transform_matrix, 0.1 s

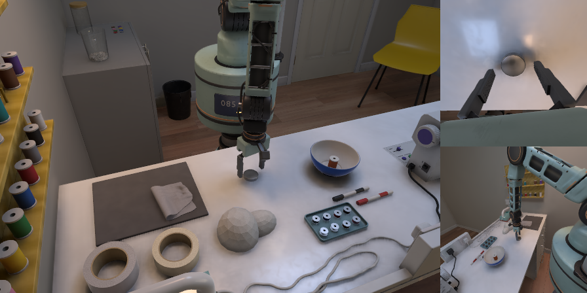R 466 80 29, 0 0 -100, 59 -81 0, 71. Camera 1198 60 684, -79 -8 -61, -11 99 0
matrix: 0.805 0.593 -0.002 0.466 0.593 -0.805 -0.002 0.080 -0.003 0.000 -1.000 0.029; gripper: 0.071

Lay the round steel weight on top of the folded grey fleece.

matrix: 0.805 0.593 -0.002 0.466 0.593 -0.805 -0.002 0.081 -0.003 0.000 -1.000 0.010; gripper: 0.061
